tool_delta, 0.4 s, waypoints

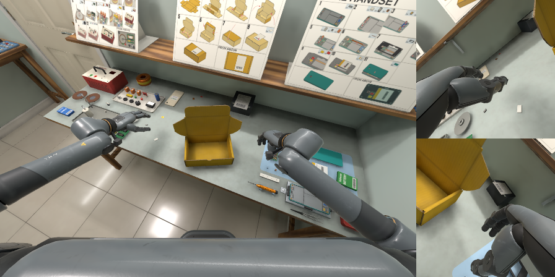R 240 557 341, 2 100 0, -15 0 99, 57, tips 17 10 123, 27 84 125, 6 84 125, -16 83 121. L -323 560 453, 10 97 24, -38 26 -89, 45, tips 70 -62 105, 31 -123 114, 6 -123 123, -18 -107 121. Base. Head 0 54. Camera 1469, 0 81 58, 100 0 0

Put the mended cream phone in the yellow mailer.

R500501500499500501499t500500500i500500500m500500500r500500500 L500499501500500500480t490462473i501486490m500484489r497472485 B500500500 E500499
